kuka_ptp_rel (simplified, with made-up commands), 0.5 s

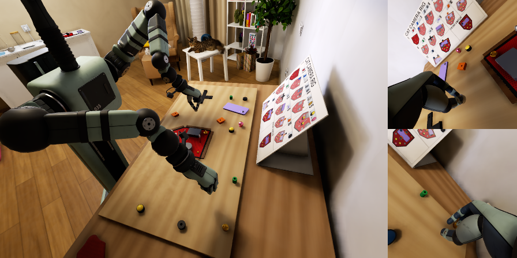R joints 116 28 53 84 50 8 -27, 632 -196 91, 1 1 -100, 99 -10 1, 5, tips 13 26 104, 13 52 105, 5 37 62, -8 34 55. L joints 137 28 38 132 58 21 20, 456 212 78, 2 1 -100, -95 -31 -2, 0, tips 13 -32 104, 14 -44 105, 6 -38 53, -8 -36 48. Torso joints 653. Base. Camera 743 -467 590, -31 68 -66, 94 32 -11

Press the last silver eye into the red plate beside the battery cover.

R: PTP_REL {A1 -2.21, A2 4.12, A3 -3.37, A4 -8.11, A5 -5.52, A6 -4.80, A7 -9.86}
R: GRIP(5.3)
L: PTP_REL {A1 -6.47, A2 -16.69, A3 8.74, A4 -0.12, A5 0.33, A6 3.32, A7 8.93}
SET_torso({t1 2.0})
